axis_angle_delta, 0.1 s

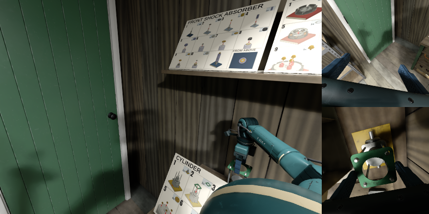R 167 -744 234, -1 0 -100, -6 -100 0, 88. L 418 265 499, 68 -51 -53, -73 -55 -41, 110. Base. Head -50 17. Camera 89 -71 694, 62 -73 -29, -76 -64 0

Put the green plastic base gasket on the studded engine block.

right position: 0.0 0.0 -1.7; gripper: 8.3
left position: 0.0 0.0 0.0
